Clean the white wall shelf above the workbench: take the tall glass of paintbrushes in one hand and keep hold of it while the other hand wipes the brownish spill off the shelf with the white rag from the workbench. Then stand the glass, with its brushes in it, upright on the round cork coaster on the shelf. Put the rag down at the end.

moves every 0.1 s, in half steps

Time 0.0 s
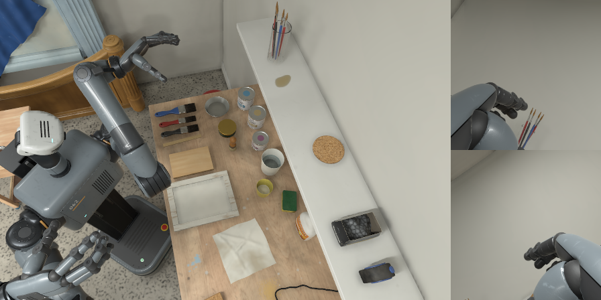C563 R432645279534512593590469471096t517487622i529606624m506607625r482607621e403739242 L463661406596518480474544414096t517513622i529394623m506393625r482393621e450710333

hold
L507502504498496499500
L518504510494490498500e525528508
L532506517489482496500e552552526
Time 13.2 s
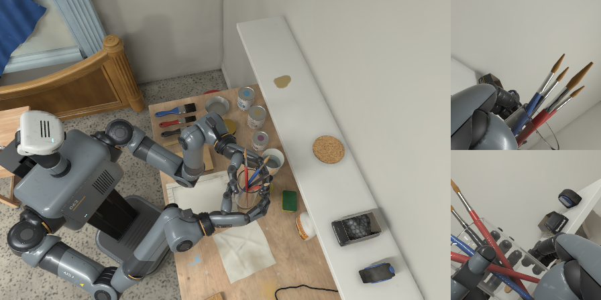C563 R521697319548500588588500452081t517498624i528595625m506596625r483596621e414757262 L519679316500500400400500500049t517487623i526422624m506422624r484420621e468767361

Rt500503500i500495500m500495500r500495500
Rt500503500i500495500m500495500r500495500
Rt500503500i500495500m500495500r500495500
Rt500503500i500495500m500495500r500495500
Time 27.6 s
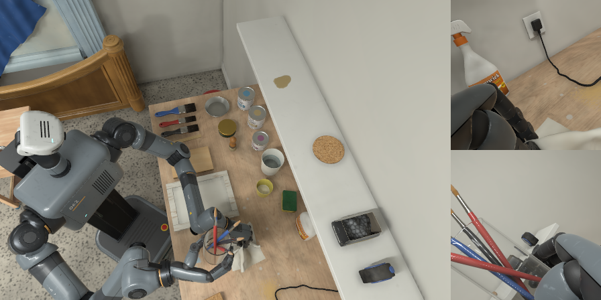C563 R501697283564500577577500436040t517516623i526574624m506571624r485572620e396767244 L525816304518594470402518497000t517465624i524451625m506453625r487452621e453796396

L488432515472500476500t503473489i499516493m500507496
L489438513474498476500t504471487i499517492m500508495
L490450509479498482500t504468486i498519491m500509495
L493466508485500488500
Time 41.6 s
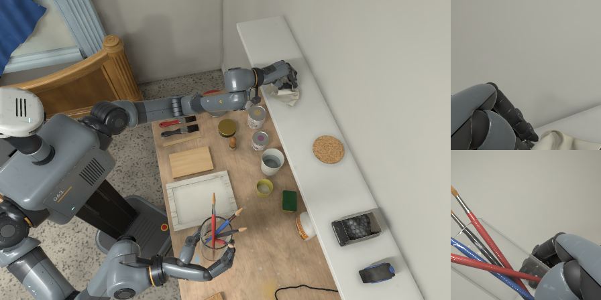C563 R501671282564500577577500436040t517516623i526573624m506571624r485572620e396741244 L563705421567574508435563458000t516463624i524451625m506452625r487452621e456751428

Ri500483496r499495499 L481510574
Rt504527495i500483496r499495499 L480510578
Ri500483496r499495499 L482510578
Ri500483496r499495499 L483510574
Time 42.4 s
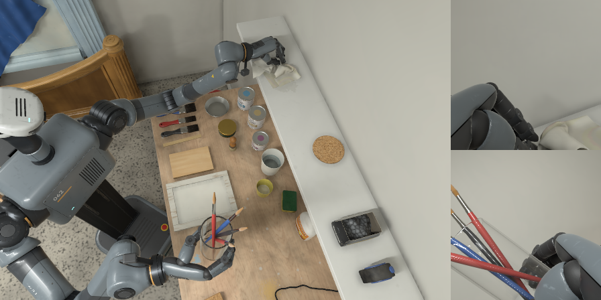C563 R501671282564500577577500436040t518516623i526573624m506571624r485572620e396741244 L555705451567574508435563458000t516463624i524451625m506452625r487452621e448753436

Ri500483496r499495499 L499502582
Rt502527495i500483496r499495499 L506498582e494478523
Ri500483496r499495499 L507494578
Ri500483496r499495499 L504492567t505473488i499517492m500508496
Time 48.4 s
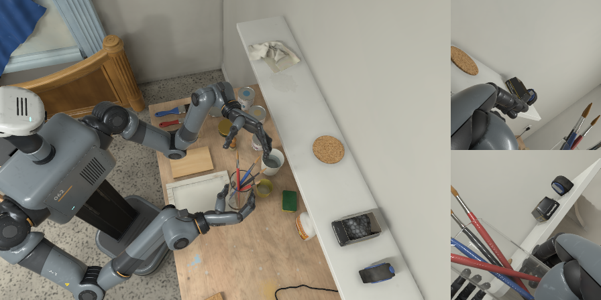C563 R517710324546500589589500454040t517516623i526573624m506571624r485572620e401756262 L519691351487501401401500513096t517513622i529397624m506393625r482393621e454770392

Ri500483496r498495499 L501498498498500499500
Ri500483496r498495499
Ri500483496r498495499
Ri500483496r498495499
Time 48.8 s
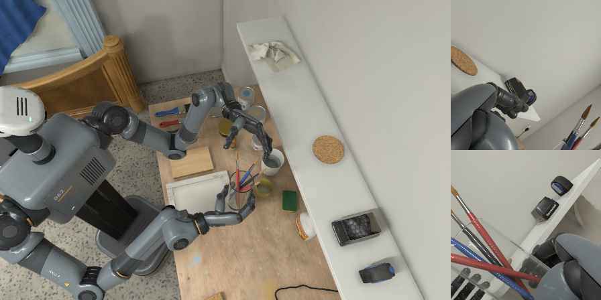C563 R516710323546500589589500454040t517516623i526573624m506571624r485572620e401756262 L520691351487500401401500513096t517513622i529397624m506393625r482393621e454770392

Ri500483496r498495499 L497500501
Ri500483496r498495499
Ri500483496r498495499
Ri500483496r498495499
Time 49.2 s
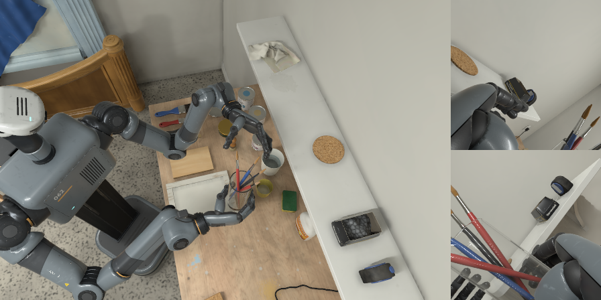C563 R516710323546500589589500454040t517516623i526573624m506571624r485572620e401756262 L520691351487500401401500513096t517513622i529397624m506393625r482393621e454770392

Ri500483496r498495499
Ri500483496r498495499
Ri500483496r498495499 L499498497t500493502i500501500m500502500r500502500
Ri500483496r498495499 L494498485i500504501m500505500r500505500
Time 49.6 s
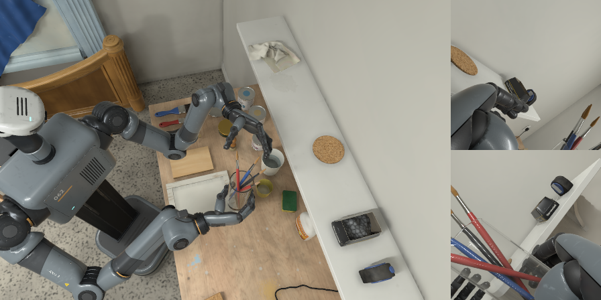C563 R516710323546500589589500454040t517516623i526573624m506571624r485572620e401756262 L520691351487500401401500513096t517510623i529399625m506394625r482394621e454770392

Ri500483496r498495499 L490498467i500503500
Ri500483496r498495499 L487500447i500501499m500505500r500504500
Ri500483496r498495499 L484500431t500497501i501495499m500500501r500504500
Ri500483496r498495499 L484498423t500492501i500497499m500501500
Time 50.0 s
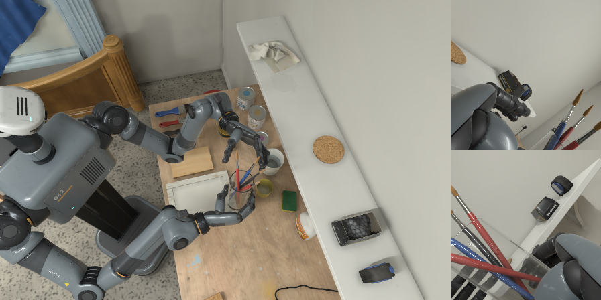C563 R516710323546500589589500454040t517516623i526573624m506571624r485572620e401756262 L517691341486500401401500514088t517506624i528404627m506398625r483399621e452771388

Ri500483496r498495499 L488498424t499500500i500497498m500502500
Ri500483496r498495499 L489500433t500497501i500498500m500502500
Ri500483496r498495499 L490500442t500493501i500499500m500503500
Ri500483496r498495499 L492500451t500487501i500502500m500503500
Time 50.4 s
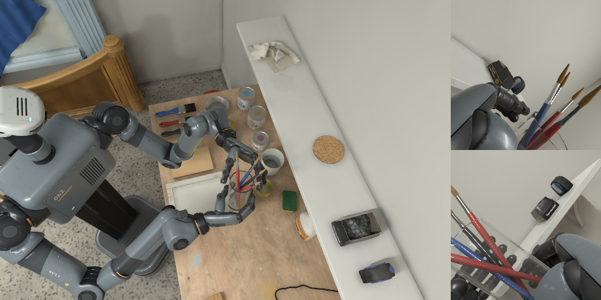C563 R516710323546500589589500454040t517516623i526573624m506571624r485572620e401756262 L515691324486500401401500514080t517498625i528403626m506401625r483401621e451771382

Ri500483496r498495499 L492498461
Ri500483496r498495499 L495500477t500510498i500495498m500499500
Ri500483496r498495499 Li500495498m500499500
Ri500483496r498495499
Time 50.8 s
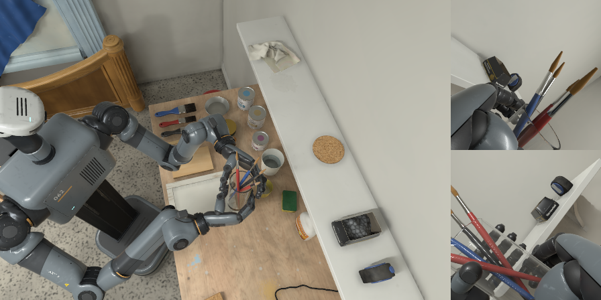C563 R516710323546500589589500454040t517516623i526573624m506571624r485572620e401756262 L514691320486500401401500514085t517503624i528401625m506401625r483401621e451771380

Ri500483496r498495499
Ri500483496r498495499
Ri500483496r498495499
Ri500483496r498495499 Lt500495500i500505500m500504500r500505500
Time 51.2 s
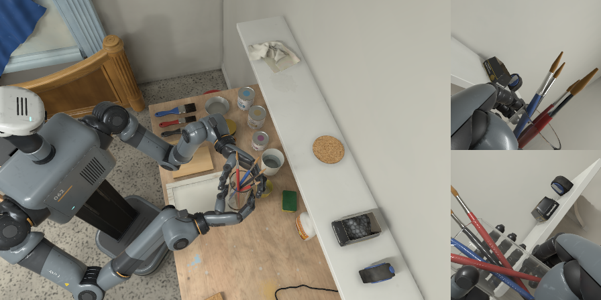C563 R516710323546500589589500454040t517516623i526573624m506571624r485572620e401756262 L514691320487500401401500513087t517505624i528401625m506401625r483401621e451771380

Ri500483496r498495499
Ri500483496r498495499 Li500505500m500504500r500505500
Ri500483496r498495499 Lt500496500i500505500m500505500r500505500
Ri500483496r498495499 Lt500496500i500505500r500505500
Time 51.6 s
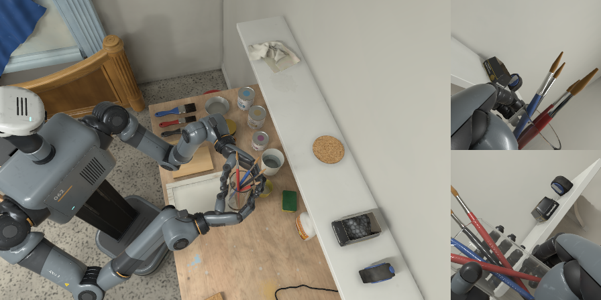C563 R516710323546500589589500454040t517516623i526573624m506571624r485572620e401756262 L514691321487500401401500513074t517499624i528409625m506407625r483408621e451771380

Ri500483496r498495499 Lt500496500i500505500m500505500r500505500
Ri500483496r498495499 Lt500496500i500505500m500505500r500505500
Ri500483496r498495499 Lt500496500i500505500m500505500r500505500
Ri500483496r498495499 Lt500496500i500505500m500505500r500505500
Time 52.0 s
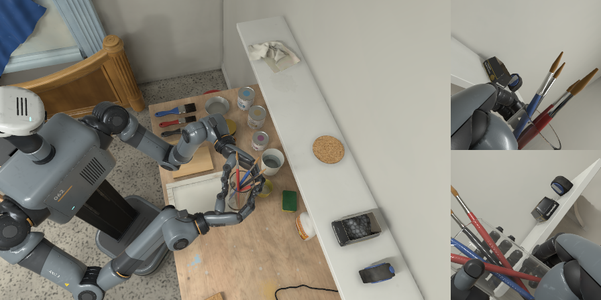C563 R516710323546500589589500454040t517516623i526573624m506571624r485572620e401756262 L514691320487500401401500513065t517495624i527414625m506413625r484414621e451771380

Ri500483496r498495499 Lt500496500i500505500m500505500r500505500
Ri500483496r498495499 Lt500496500i500505500m500505500r500505500
Ri500483496r498495499 Lt500496500i500505500m500505500r500505500
Ri500483496r498495499 Lt500501500i500499500m500505500r500500499
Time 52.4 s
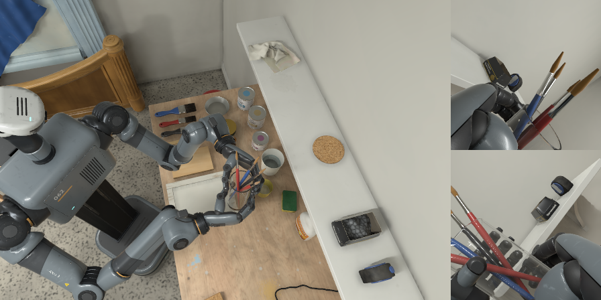C563 R516710323546500589589500454040t517516623i526573624m506571624r485572620e401756262 L514691320487500401401500513056t517491624i527419625m506419625r484419621e451771380

Ri500483496r498495499 Li500499500m500506500r500499500
Ri500483496r498495499 Lt500490499i500505499m500502499r500501500
Ri500483496r498495499 Lt501477498i499512499m500505499r500503500
Ri500483496r498495499 Lt502467494i499517497m500508497r500504500
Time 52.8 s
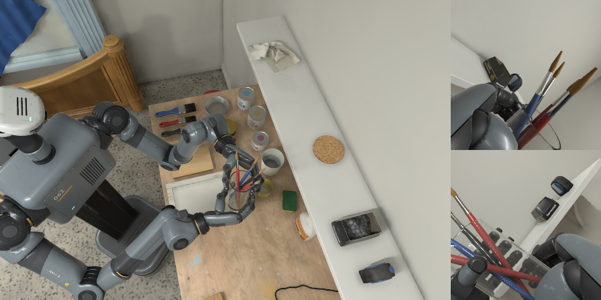C563 R516710323546500589589500454040t517516623i526573624m506571624r485572620e401756262 L514691320486500401401500514053t517490623i527420624m506420625r484418621e451771380

Ri500483496r498495499 Lt502470495m500509498r500505500
Ri500483496r498495499 Lt502469494i499519497m500511498
Ri500483496r498495499
Ri500483496r498495499 Lm500511498
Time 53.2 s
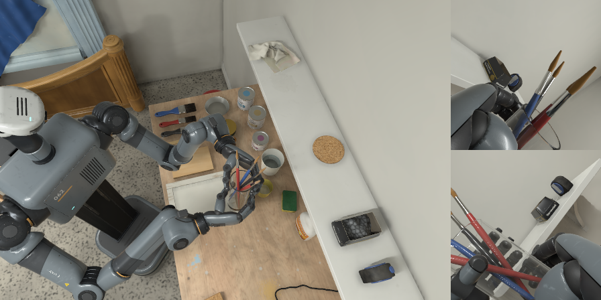C563 R516710323546500589589500454040t517516623i526573624m506571624r485572620e401756262 L514691320487500401401500513051t517488624i527421624m506420625r484419621e451771380

Ri500483496r498495499 Lr500505499
Ri500483496r498495499
Rt502515498i500490498m500495498r499498499
Rt500501500i500499500m500499500r500499500
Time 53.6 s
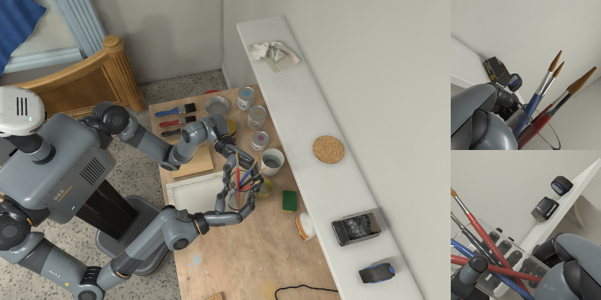C563 R516710323546500589589500454041t517515623i526574624m506571624r485572620e401756262 L514691320487500401401500513051t517489624i526421624m506421625r484419621e451771380

Rt500499500i500501500m500501500r500501500
Rt500499500i500501500m500502500r500502500
Rt500499500i500502500m500502500r500502500
Rt500499500i500502500m500503500r500503500
